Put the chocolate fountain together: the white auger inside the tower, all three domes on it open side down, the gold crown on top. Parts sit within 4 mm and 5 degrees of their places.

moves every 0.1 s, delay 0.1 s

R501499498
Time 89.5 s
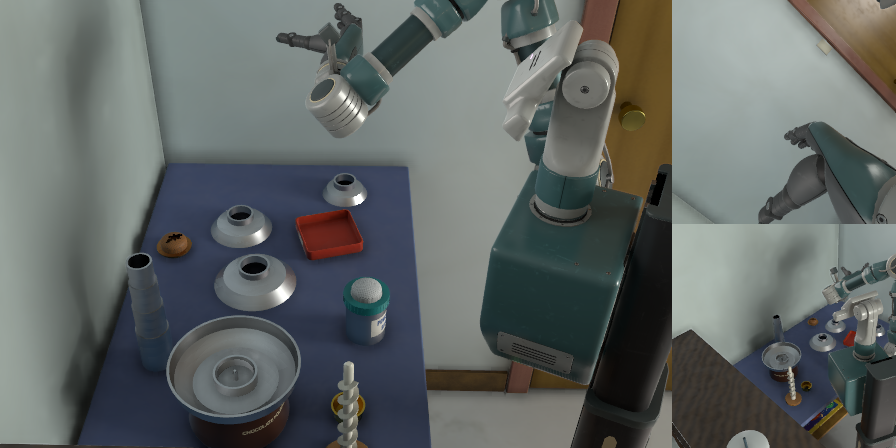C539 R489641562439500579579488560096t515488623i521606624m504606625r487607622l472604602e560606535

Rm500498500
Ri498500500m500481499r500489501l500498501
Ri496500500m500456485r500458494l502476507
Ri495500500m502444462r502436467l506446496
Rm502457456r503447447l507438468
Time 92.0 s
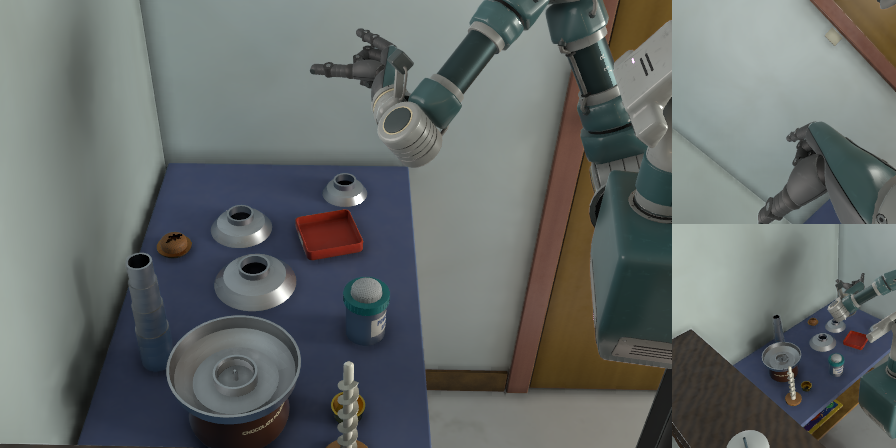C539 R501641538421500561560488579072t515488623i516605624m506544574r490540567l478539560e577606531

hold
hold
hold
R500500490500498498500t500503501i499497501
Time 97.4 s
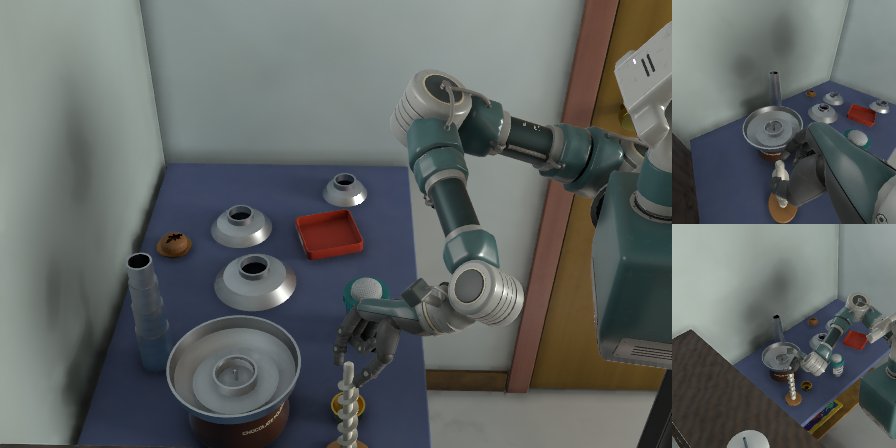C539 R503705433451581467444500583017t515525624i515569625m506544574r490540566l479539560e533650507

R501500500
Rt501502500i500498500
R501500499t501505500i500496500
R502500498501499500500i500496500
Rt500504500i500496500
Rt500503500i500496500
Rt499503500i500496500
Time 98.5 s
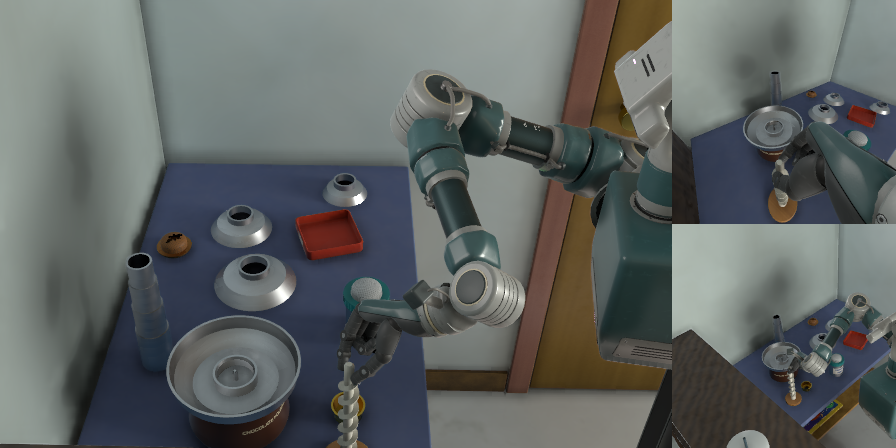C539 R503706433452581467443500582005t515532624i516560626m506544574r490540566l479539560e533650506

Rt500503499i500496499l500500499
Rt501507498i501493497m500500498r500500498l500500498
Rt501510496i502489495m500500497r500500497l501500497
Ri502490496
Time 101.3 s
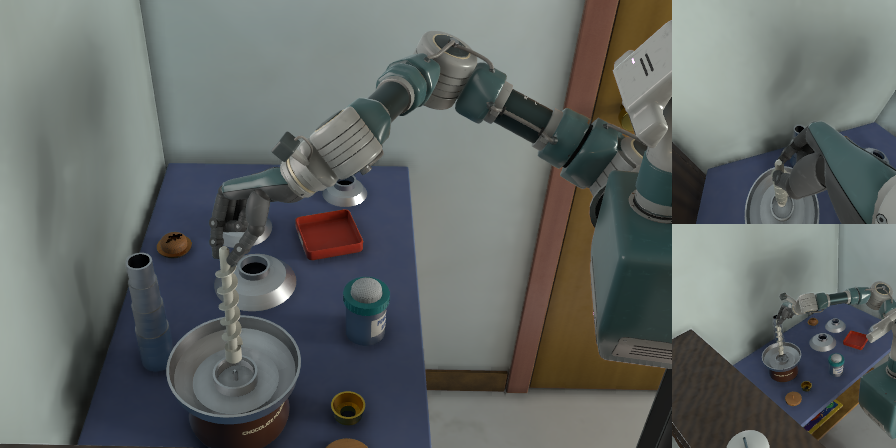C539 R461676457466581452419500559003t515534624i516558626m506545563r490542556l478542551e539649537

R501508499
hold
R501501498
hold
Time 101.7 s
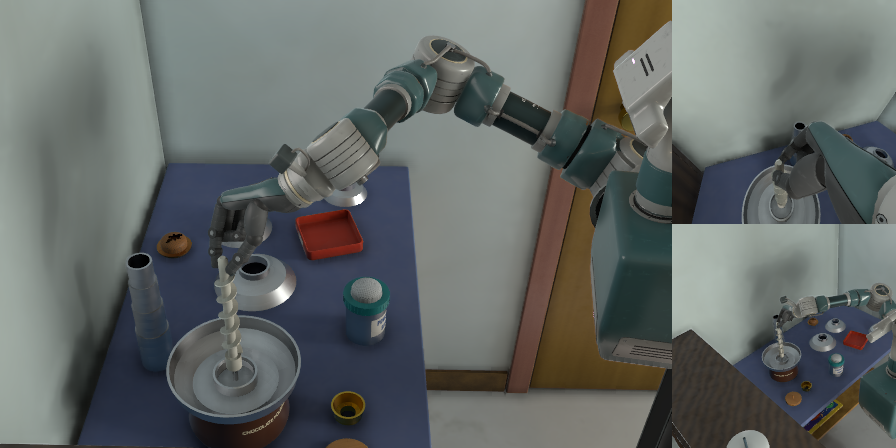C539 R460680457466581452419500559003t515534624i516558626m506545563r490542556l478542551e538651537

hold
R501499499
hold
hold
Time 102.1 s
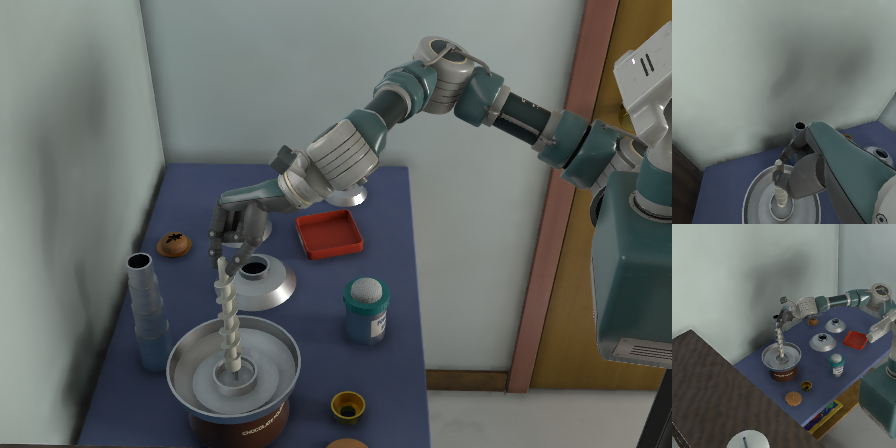C539 R460680457466581452419500559003t515534624i516558626m506545563r490542556l478542551e538651537

hold
hold
R501499498
hold
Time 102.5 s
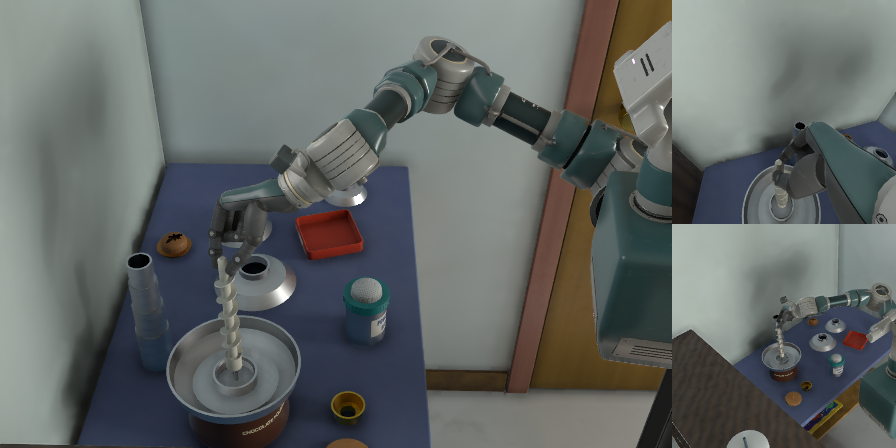C539 R460680457466581452419500559003t515534624i516558626m506545563r490542556l478542551e538651537

hold
hold
hold
R501500499
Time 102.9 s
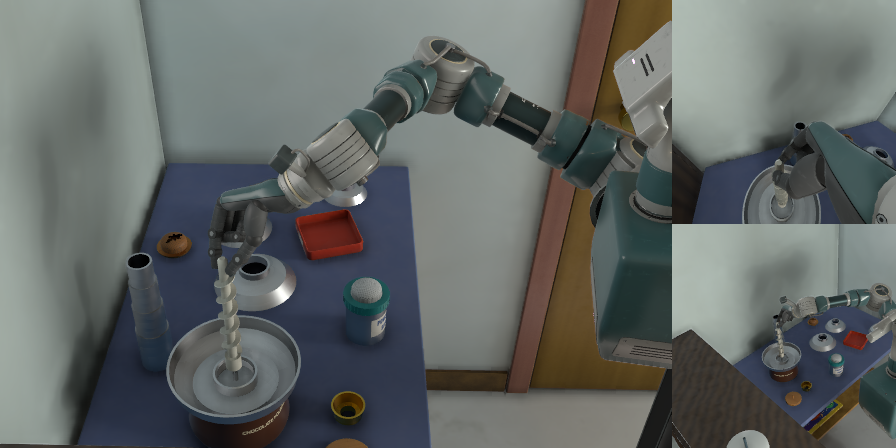C539 R460680457466581452419500559003t515534624i516558626m506545563r490542556l478542551e538651537

R501501498
R501503498
R502504498
R502505499t503511497r500501500
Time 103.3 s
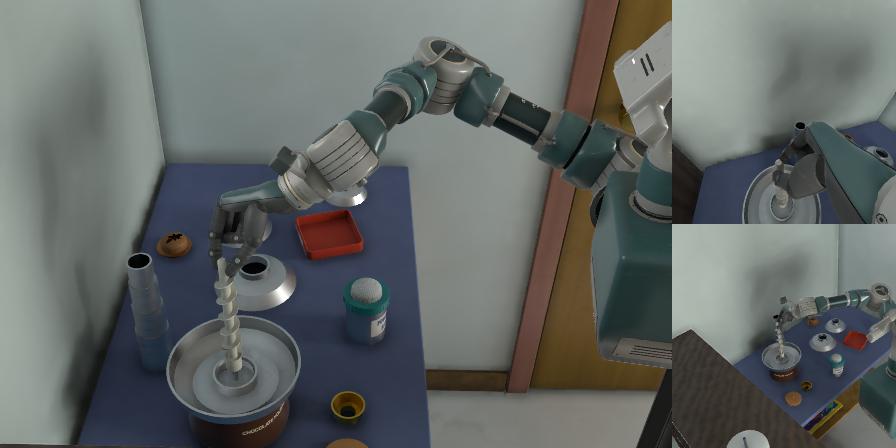C539 R460681457466581452419500559003t515534624i516558626m506545563r490542556l478542551e538652537

R501505499
R500505499
R501505498
R501505498
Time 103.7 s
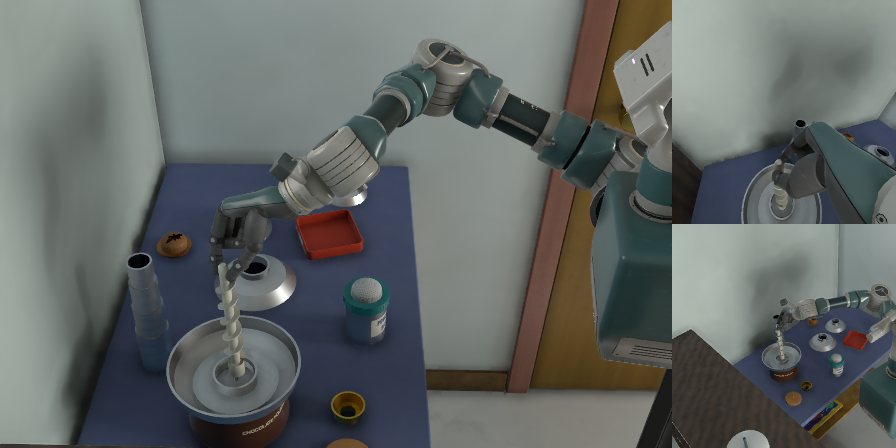C539 R460683457466581452419500559003t516534624i516558626m506545563r490543556l478542551e538653537

R501505499
R501505499
R501505499
R502504498
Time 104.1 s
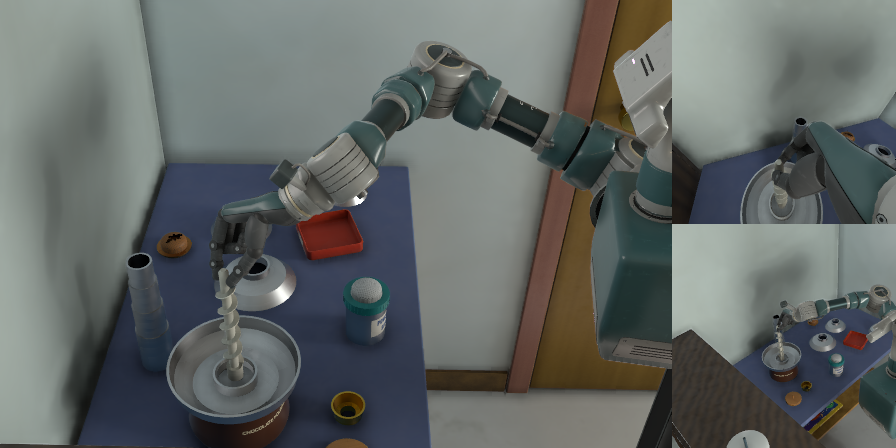C539 R460686457466581452419500559003t516534624i516558626m506545563r490543556l478542551e538654538

R502504498
R501504499
R500503499
R501501499
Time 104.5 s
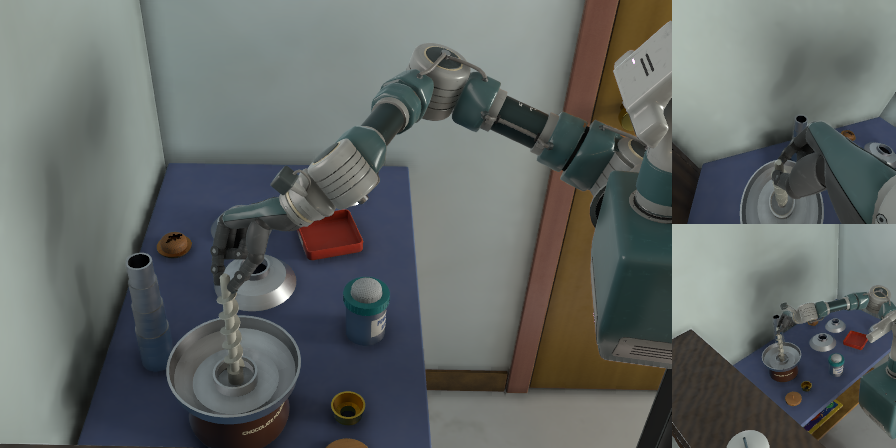C539 R460687457466581452419500559003t516534624i516558626m506545563r490543556l478542551e537655538

R501501499
hold
hold
hold
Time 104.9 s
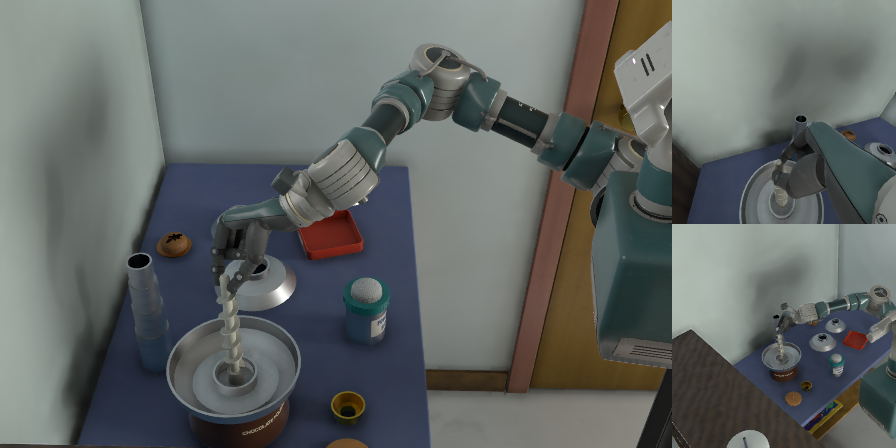C539 R460688457465581452419500559003t516534624i516558626m506545563r490543556l478542551e537655538

Rt500506498i500494498
R501500499t499500500i500499500
Rt500499500i500501500
R502499499t500499500i500502500
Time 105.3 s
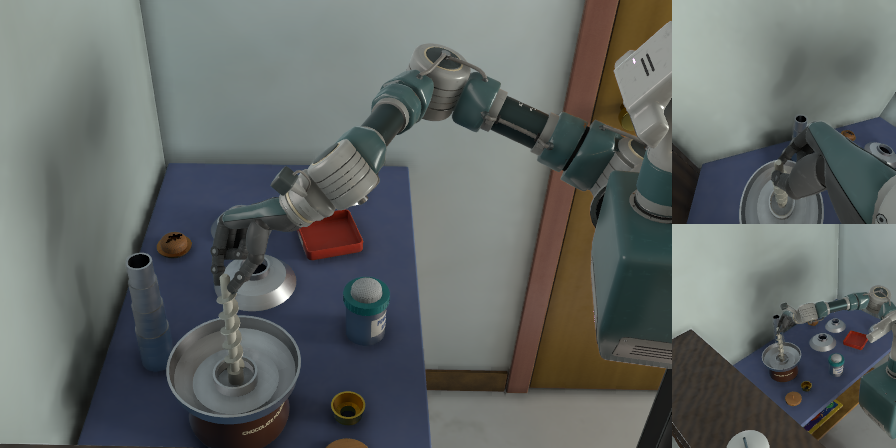C539 R460688457466581452419500559004t516533625i516558626m506545563r490543556l478542551e537655538

Rt500498500i500502500
R502498500t500497500i500503500
R504495504t500492500i500509500m500499504r500498503l501498502
R508493510t499488500i499514500r500499503l500499503
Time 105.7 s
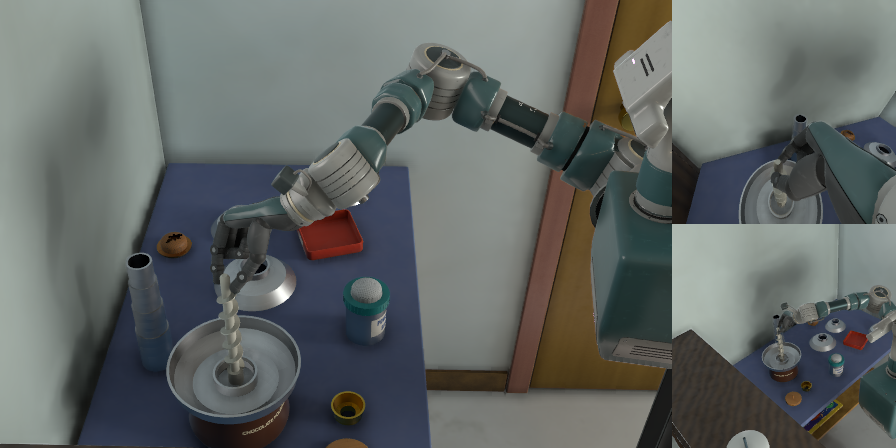C539 R461687458466581452419500559010t516529625i516562626m506545563r490543557l478541551e538655539

R512492521t499484500i499517500m500499508r500498507l501498506
R513494532500501500500t499482500i499518500m500500506l500500504
R505507540499504501500i500514500m500500506r500500504
R495522542498507502500i500508499m500500504r500500502l500500502
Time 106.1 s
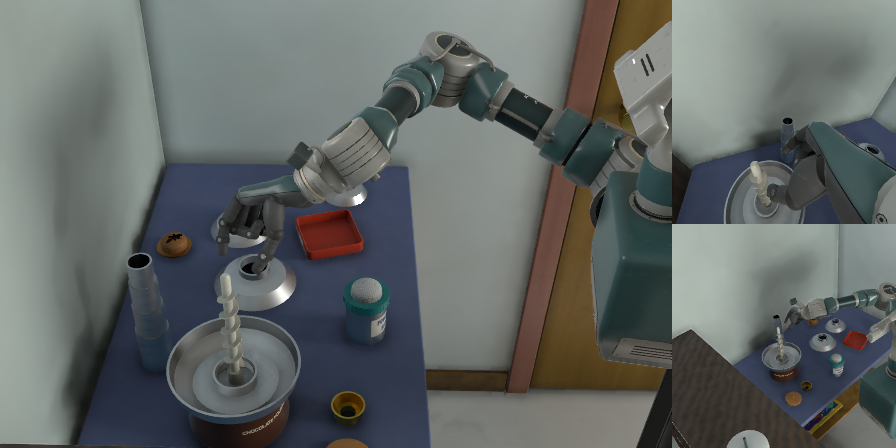C539 R465686471464580453421500561039t515510625i515584626m506544571r490541563l478540557e544655550

R487532539498509502500r500500502
R484535535499509502500
R482537531499509502500l501500501
R481538530498510502500r500499501
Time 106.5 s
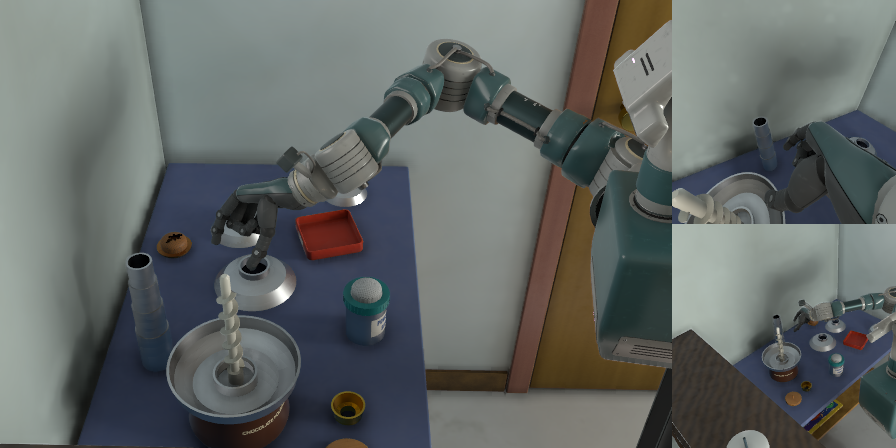C539 R458701487455578456429500571043t515507625i515586625m506544574r490541565l478540558e546665558

R479538527498511502500
R477536523498511502500l500499501
R476531514499508502500
R477526507499506502500
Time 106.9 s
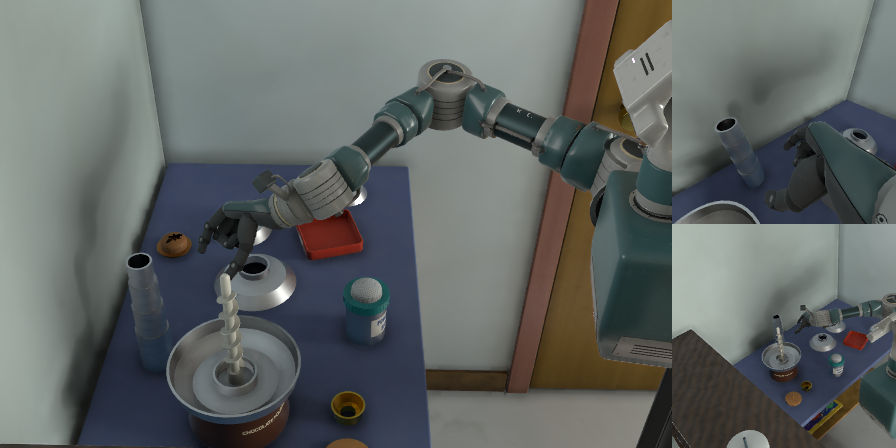C539 R447716498447575461440500580043t515507625i515586625m506544574r490540566l478539559e544674557

R482517500499504501500
R488509496500503501500
R494503495
hold
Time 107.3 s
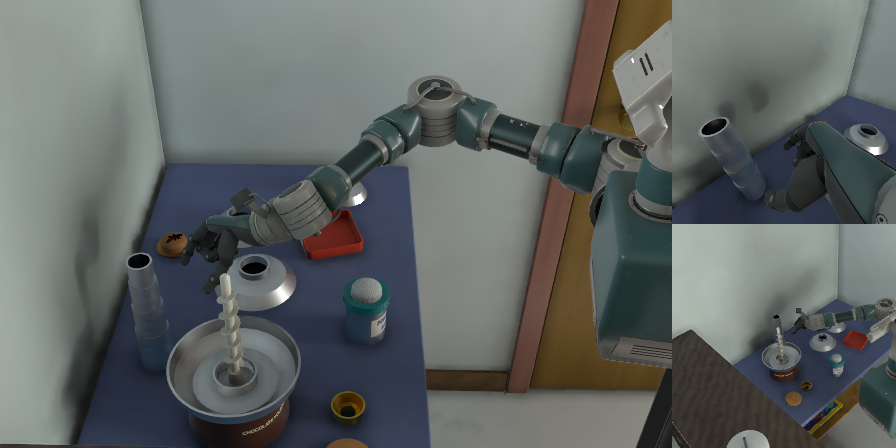C539 R441721497445574463444500583043t515507625i515586625m506544574r490540566l478539559e541677553

hold
hold
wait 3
R494502494
R486505489
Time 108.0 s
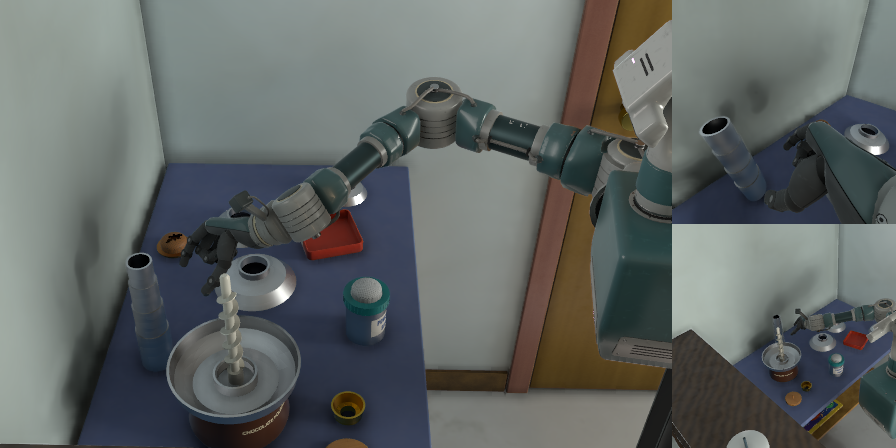C539 R441721497444574463444500583043t515507625i515586625m506544574r490540566l478539559e541678552

R481507485
R480507484
R483506486
R488505489
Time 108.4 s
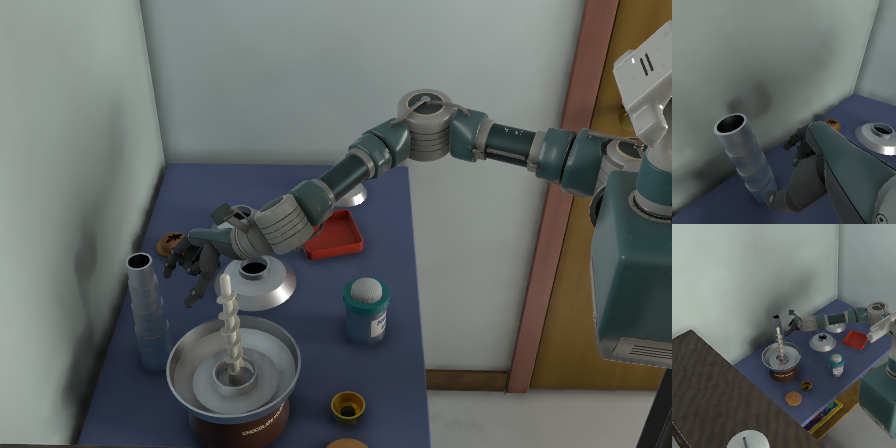C539 R432725491445574463444500583043t515507625i515586625m506544574r490540566l478539559e535680541

R490504492
R491503492
R491503492
R491504492
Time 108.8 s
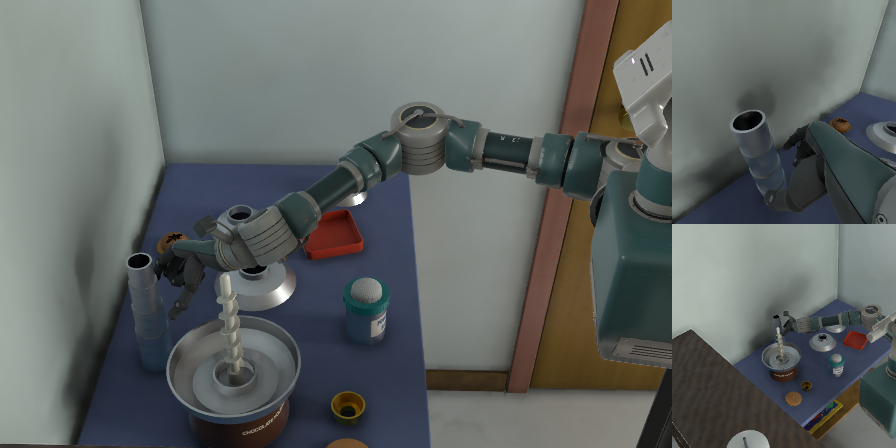C539 R427727488445574463444500583043t515507625i515586625m506544574r490540566l478539559e533682536

R491504492
R492503493
hold
R500500498
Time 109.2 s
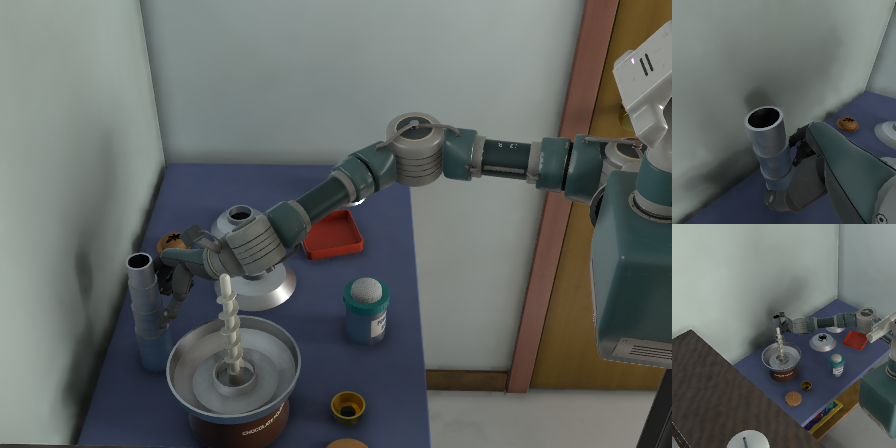C539 R423728485445574463444500583043t515507625i515586625m506544574r490540566l478539559e531683531

hold
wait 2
Rt500503500i500494501
hold
Ri500494500
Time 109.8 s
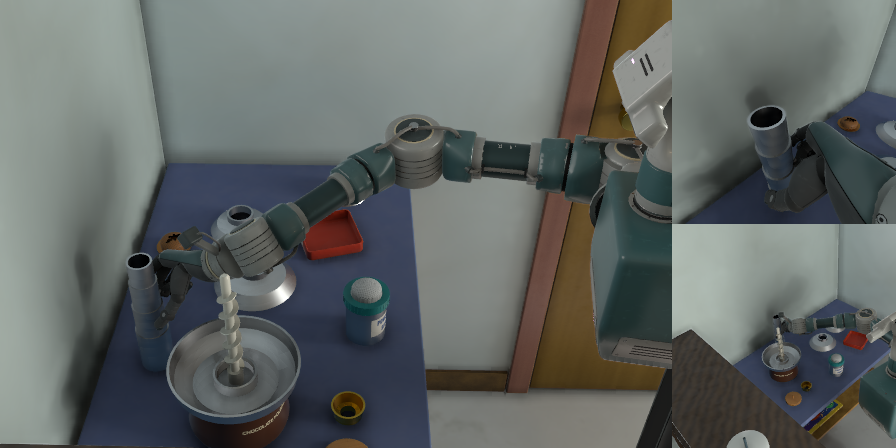C539 R423728485444574463444500583040t515509625i515582626m506544574r490540566l478539559e531683531

Rt500503500i500496500
Ri500495500
Rt500503500i500495500
Rt500503500i500494500
Rt500504500i500500499
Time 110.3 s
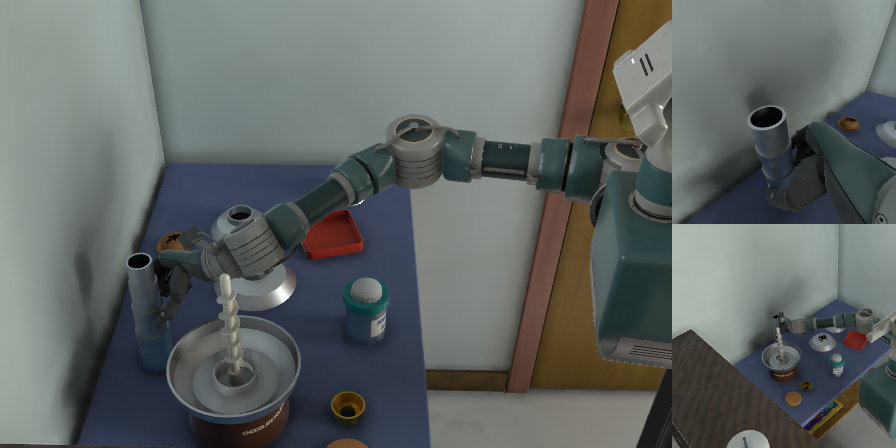C539 R423728485444574463444500583034t515511625i515577626m506544574r490540566l478539559e531683531

Rt500504500i500501500
Rt500502499i500496499
Rt501506499i501489499m500500499r500501499l501500499
Rt501511498i502483497m500500497r500500497l501500497
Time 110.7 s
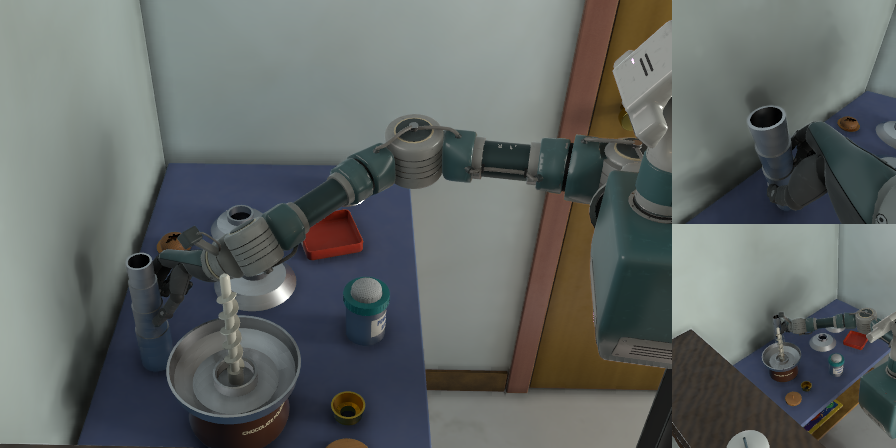C539 R423728485444574463444500583031t515514624i515576625m506544574r490540566l478539559e531683531

Rt501515498
Rt501516498i501485497m500500497r500500497
Rm500500497r500500497l501501497
Rm500500497
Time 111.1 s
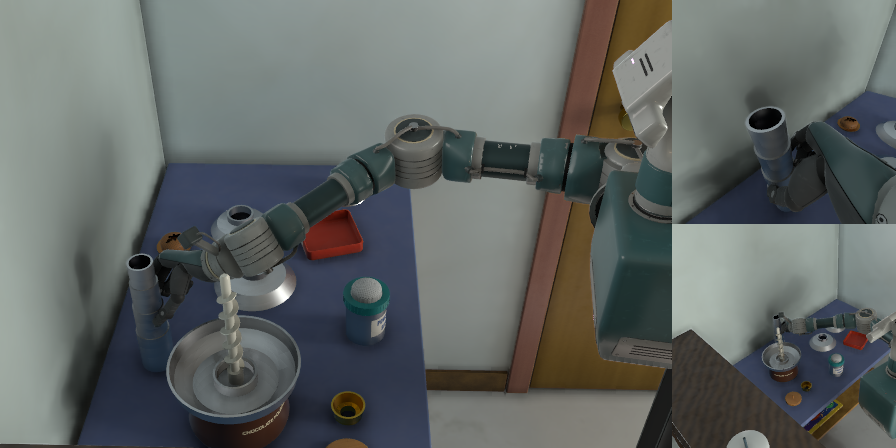C539 R423728485444574463444500583029t515515624i515573625m506544570r490540563l479539557e531683531

Rm500500497r500500497
R501498499m500500497r500501497l500500498
R501496499
R501491499500499500500m500500497r500501497l500500498
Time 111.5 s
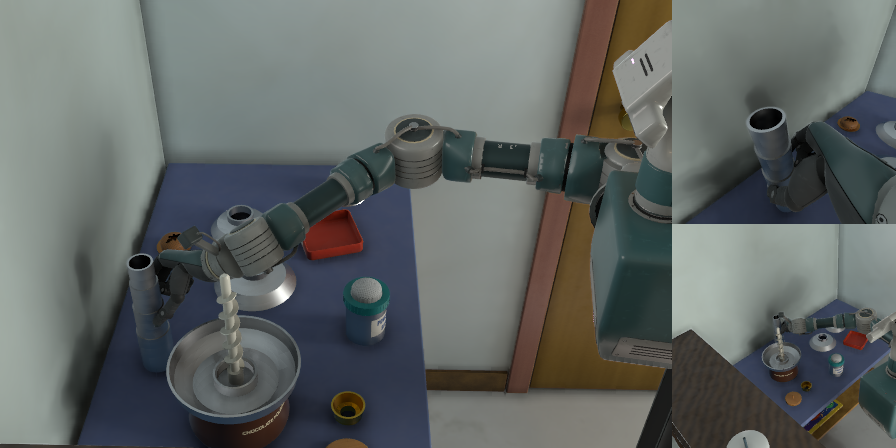C539 R423728485444574463444500583029t514514624i514573625m506544566r490541559l479540553e531683531

R502484498
R504475498500499500500
R506465496500498500500m500501498r500501499l500501499
R507457495500497500500
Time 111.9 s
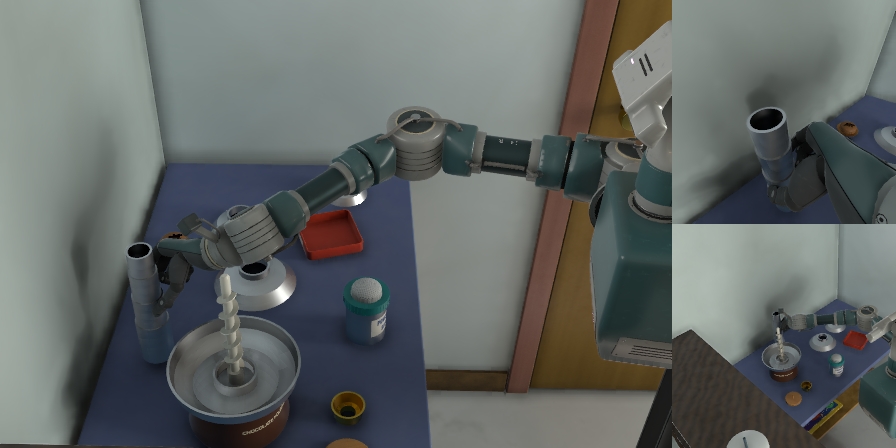C539 R424718484445574461442500582029t514514624i514573625m506544564r490541557l479540552e532678533

R509453494500496500500
R510450492500495500500r499501499l500501499
R512449491500494500500
R512449491500494500500
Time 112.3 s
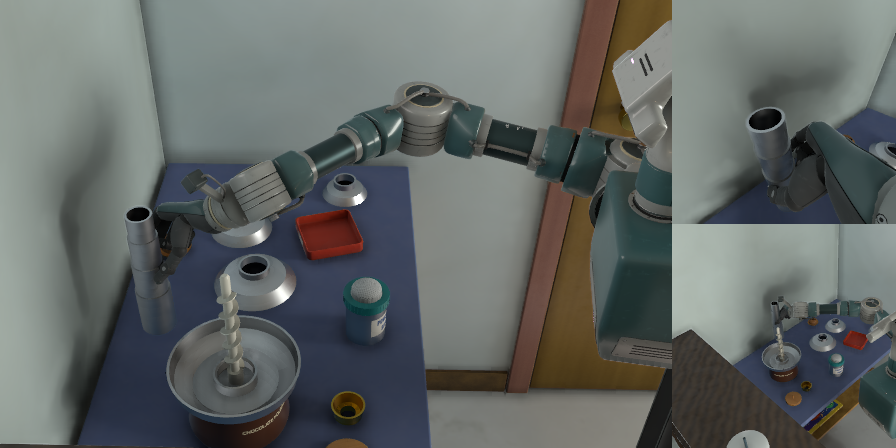C539 R427700482448574458438500578030t514514624i514573625m506545563r490542556l478541551e533670535

R513449490500495500500
R514449489500495500500
R515449489500494500500
R515450488500494500500
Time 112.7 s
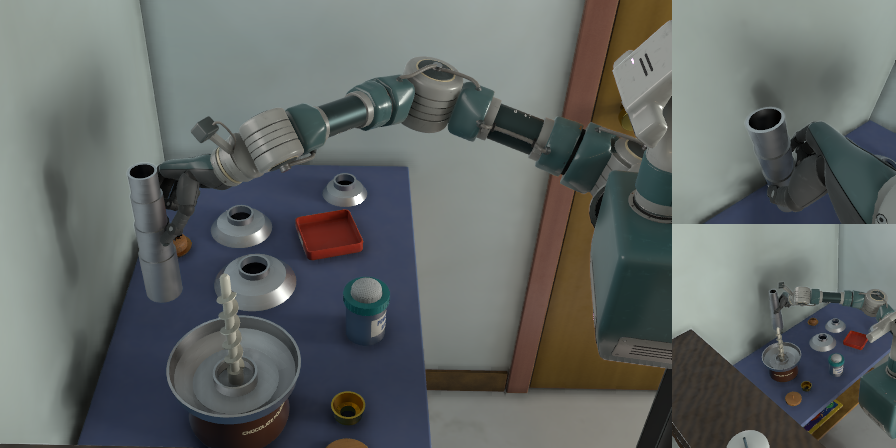C539 R434676477452574453430500572030t514514624i514573625m506545563r490542556l478542551e536657536

R516451488500494500500
R519453485500494500500
R522455483500495500500
R525461480500495500500
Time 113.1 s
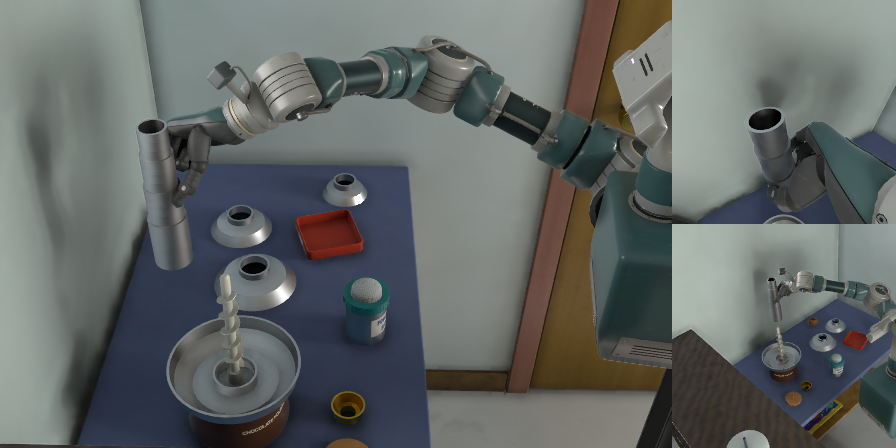C539 R442656471456574450425500566030t514514624i514573625m506545563r490542556l478542551e539647534

R528468478500495500500
R530478477500495500500
R530488477500495500500
R526498480500496500500
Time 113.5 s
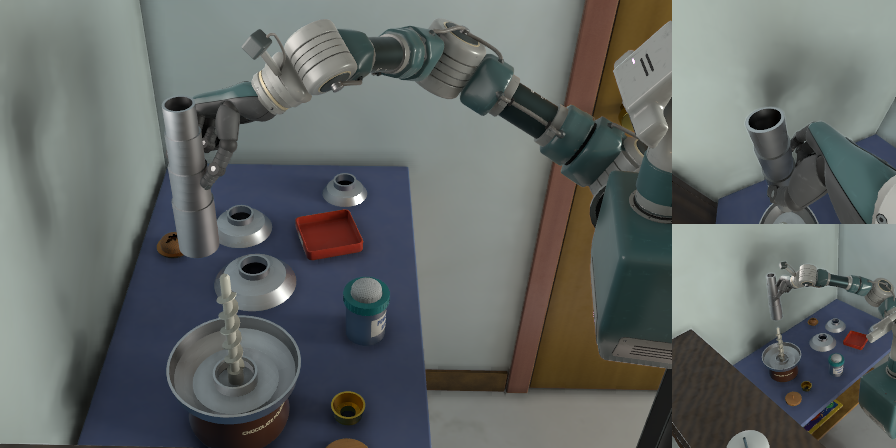C539 R453646463460574447421500561030t514514624i514573625m506545563r490542556l478542551e541642533

R520505484
R514508489
R508508493
R504506496
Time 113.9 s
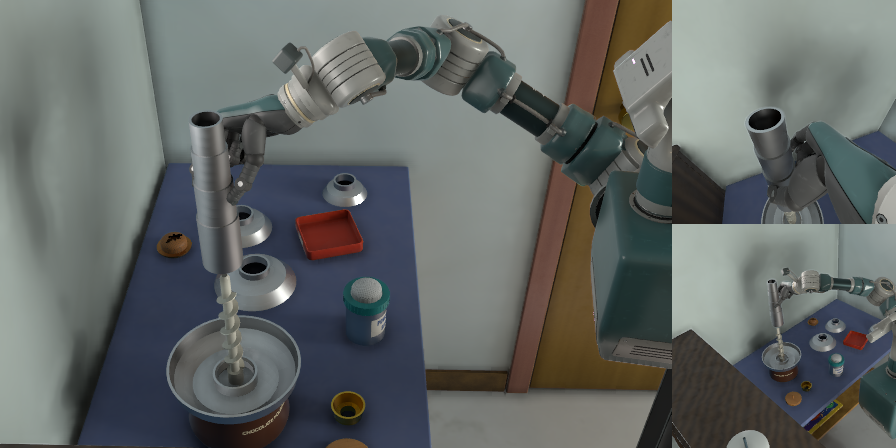C539 R460649457461574446419500559030t514514624i514573625m506545563r490542556l478542551e542642535

R502504498
R501502499
hold
hold
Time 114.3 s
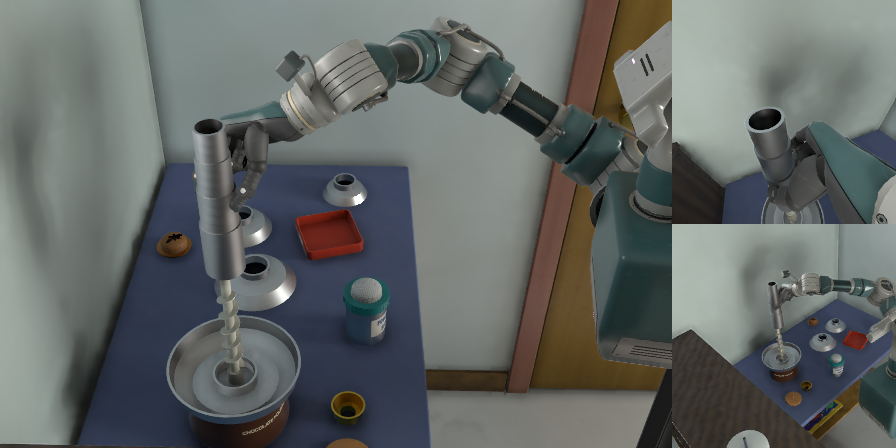C539 R460650457461574446419500559030t514514624i514573625m506545563r490542556l478542551e542642535

hold
R500504498499499501500
R500511498
R500520499
R500527499
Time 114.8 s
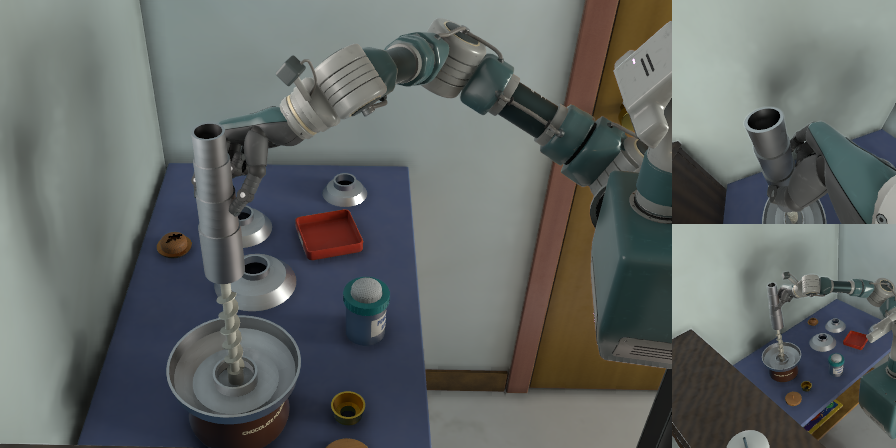C539 R460653457461574445419500558030t514514624i514573625m506545563r490542556l478542551e541644536

R501535498
R501541498
R501543499
R501542499e497517507
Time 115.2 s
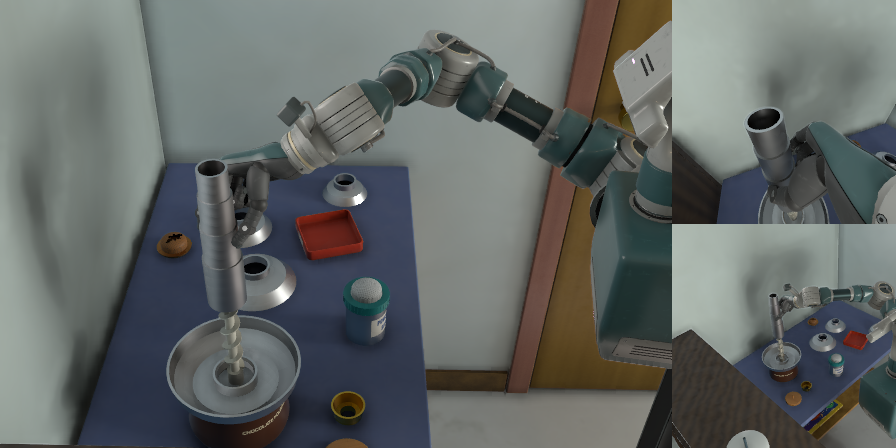C539 R460670457461574445419500558030t514514624i514573625m506545563r490542556l478542551e539653540

R502542499
R502542498
R501540499
R501535499
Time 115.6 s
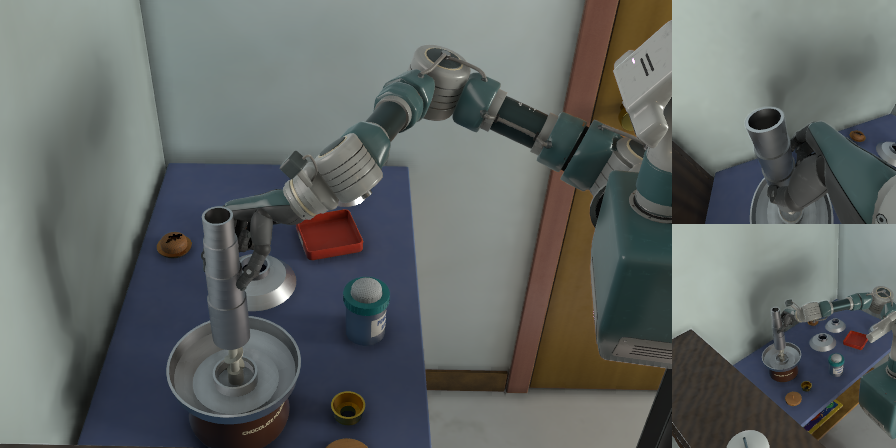C539 R460686457461574445419500558030t514514624i514573625m506545563r490542556l478542551e538659542

R501527499
R501519498
R501514499
R501510499
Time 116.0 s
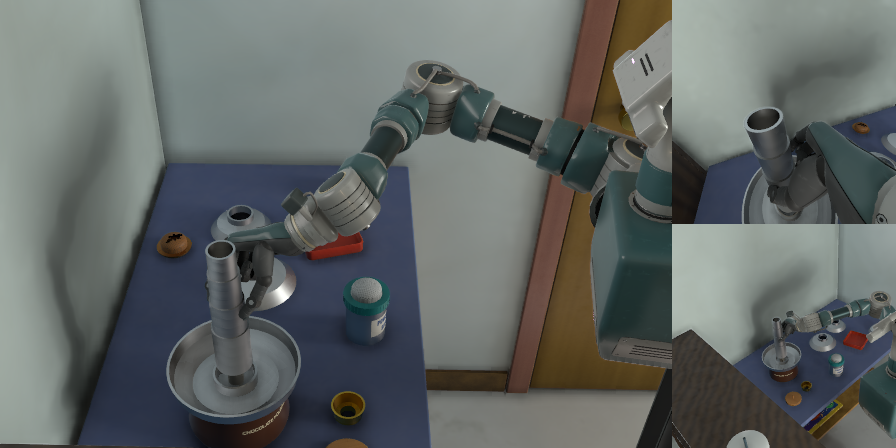C539 R460699457461573445419500558030t514514624i514573625m506545563r490542556l478542551e537666543

R501505499
hold
hold
hold
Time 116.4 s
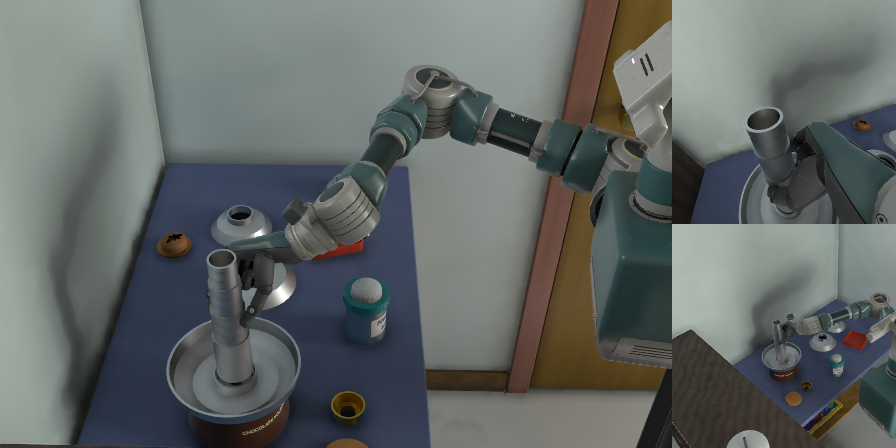C539 R460702457461574445419500558030t514514624i514573625m506545563r490542556l478542551e537667543

hold
R501500499
R501502499
R501504499
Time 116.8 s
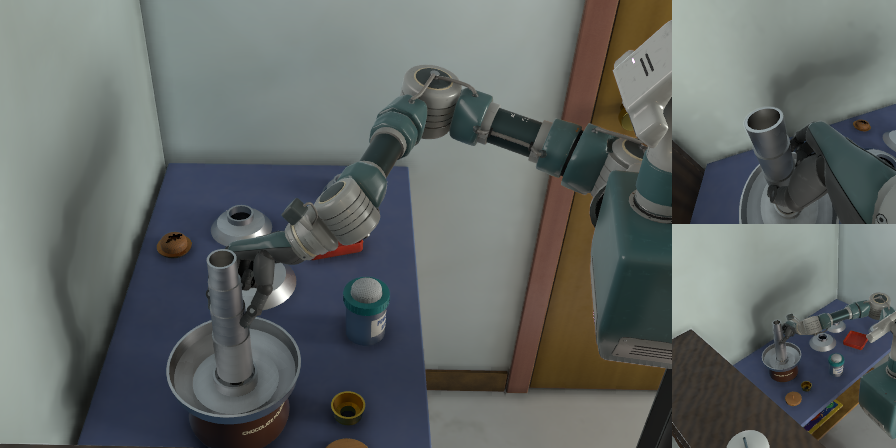C539 R460702457461574445419500558030t514514624i514573625m506545563r490542556l478542551e537667543

R501505498
R501505498
R501504499
R501504499
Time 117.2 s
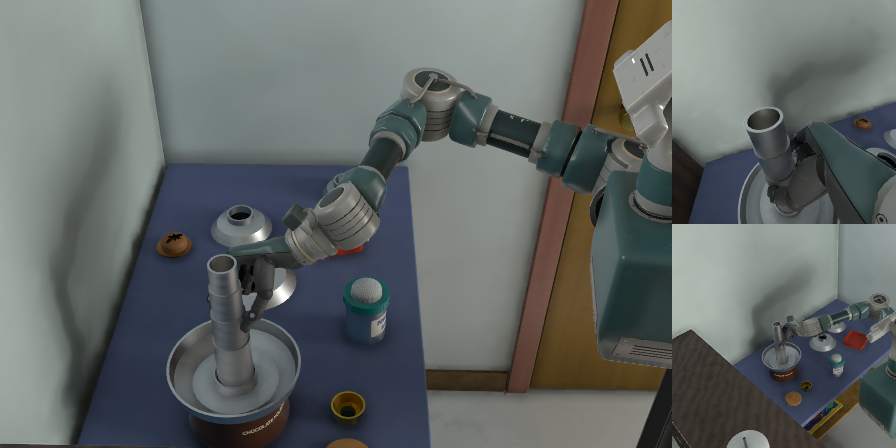C539 R460704457461574445419500558030t514514624i514573625m506545563r490542556l478542551e536668543

R502505499
R502505499
R501504499
R501503499
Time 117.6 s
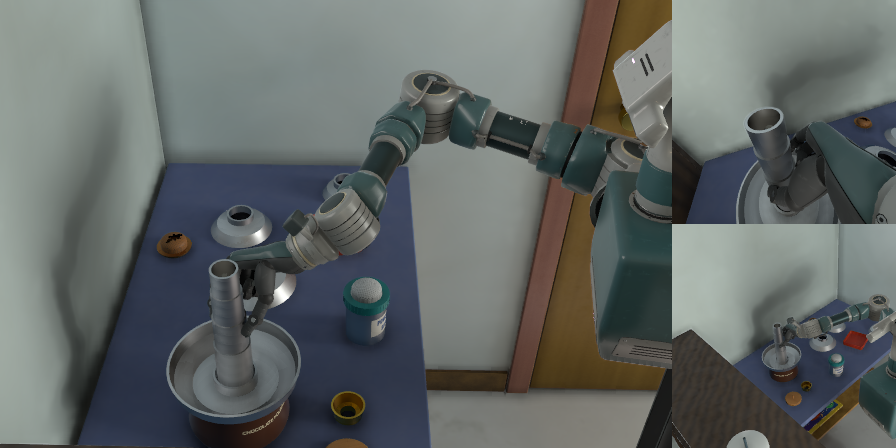C539 R460707457461574445419500558030t514514624i514573625m506545563r490542556l478542551e536670543

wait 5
Rt501508499i501493499
R501499499t500501500i500499500
R501498499t500499500i500501500
Rt500498500i500501500
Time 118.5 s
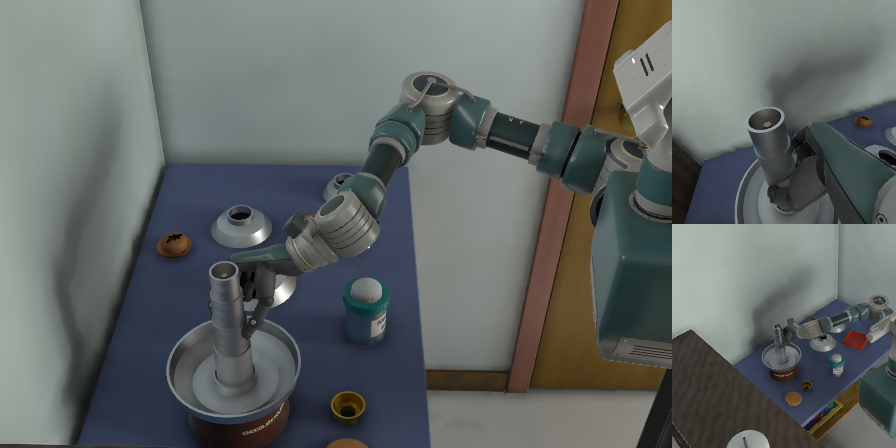C539 R460707457461574445419500558032t514513624i514575625m506545563r490542556l478542551e536670543

R502498500t500498500i500502500
Rt500497500i500502500
R503497502t500493500i500511500m500499504r500500503l500499503
R506495506t501488500i501515500m500499506r500499504
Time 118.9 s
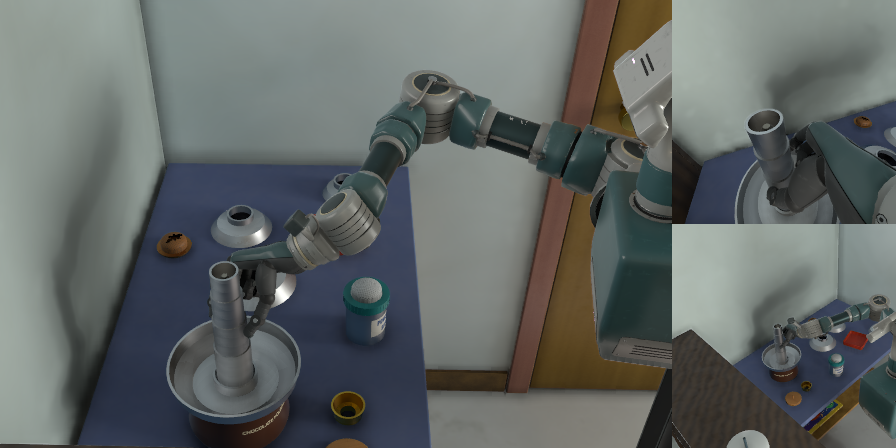C539 R460707457461573445419500558035t514511624i514577625m506545563r490542556l478542551e537670543

R511491516t501492500r500498507l501498506
R515490527m500500506l501499503
R515495538m500500506r500500504
R513502545r500500502l500500502
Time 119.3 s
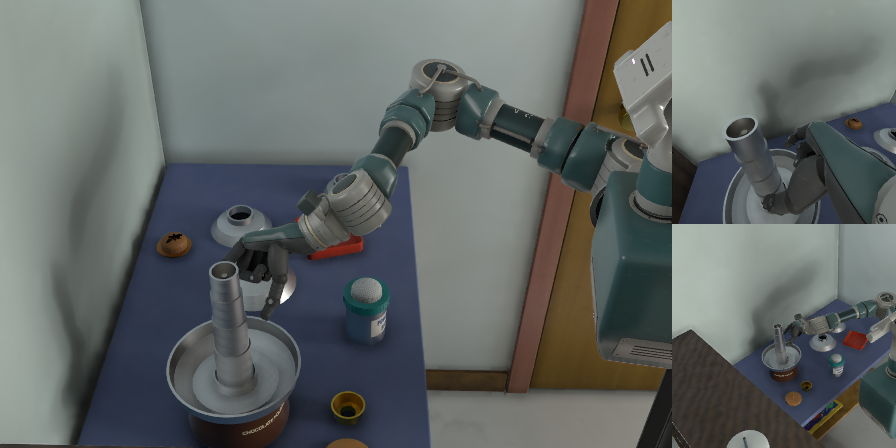C539 R466703469461573445419500558051t515502624i515591625m506544571r490540563l479540556e543668555

R511509548500502499500r500500502l500500503e527504535
R508513547500504500500r500500502l500500502
R506516546500504500500r500500502l500500502
R505518546501503500500
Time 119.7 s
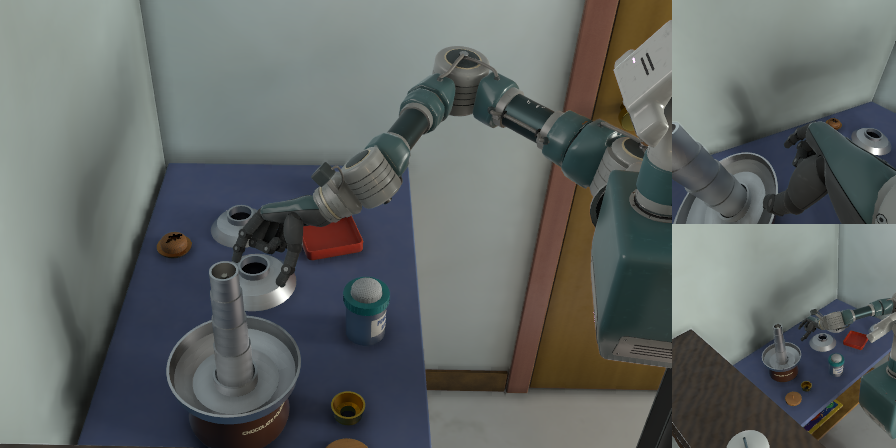C539 R469708490458573446421501562051t515502624i515591625m506544574r490541565l478540558e555671569

R504519547501503500500
R504520546500503500500l501500501
R504521546500503500500e529508520
R503521545500503500500
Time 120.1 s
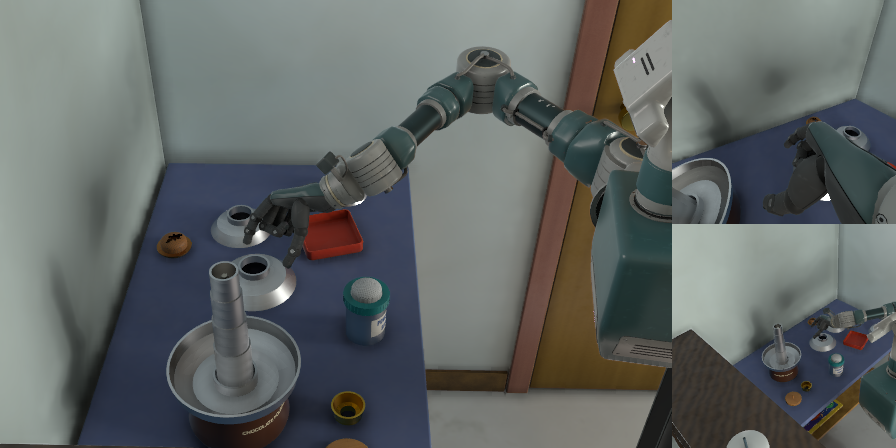C539 R470717511456573448424500565051t515502624i515591625m506544574r490541566l479539560e568676579

R502522545500504500500
R501523544501504500500
R500525541501504500500
R498525537500504500500
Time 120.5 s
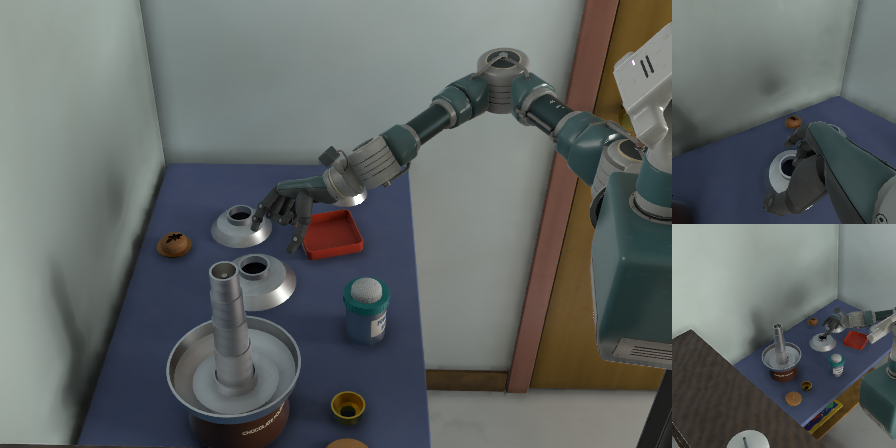C539 R470727530453574451428500569051t515502624i515591625m506544574r490541566l479539560e578681585

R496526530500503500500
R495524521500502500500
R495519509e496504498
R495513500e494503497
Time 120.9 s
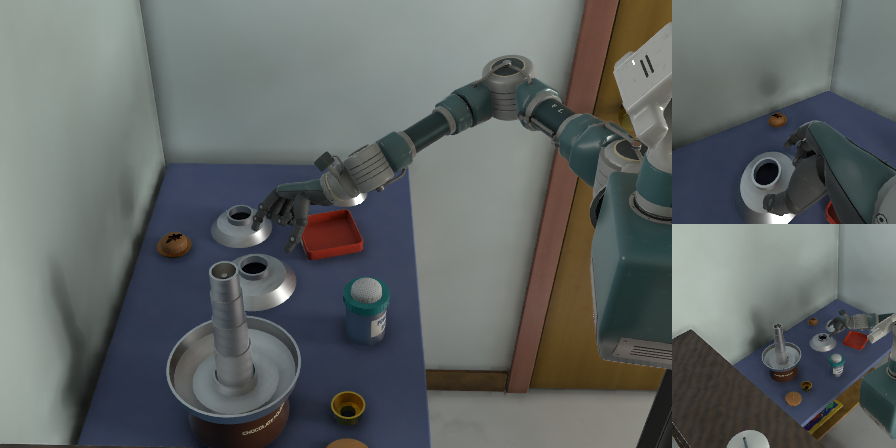C539 R468738540452573452430501571051t515502624i515591625m506544574r490541566l479539560e579684585

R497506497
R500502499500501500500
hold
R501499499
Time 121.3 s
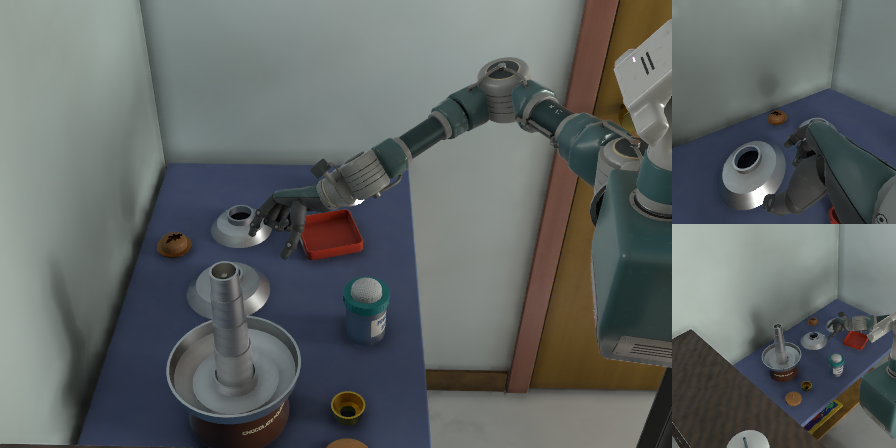C539 R467740540452573452430501572051t515502624i515591625m506544574r490541566l479539560e578685585

hold
hold
R492499495
R482499490
R475501486501500501500
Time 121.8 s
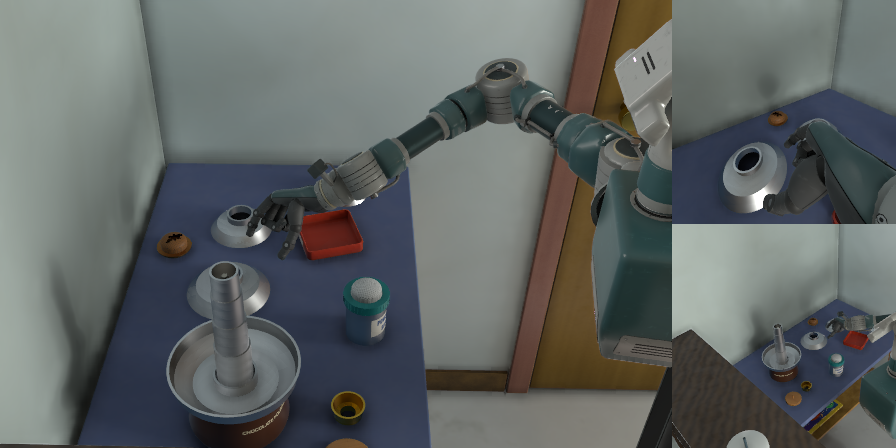C539 R463739538452573452430501572051t515502624i515591625m506544574r490541566l479539560e574685583

R474503485
R479504486
R485503490
R493501495
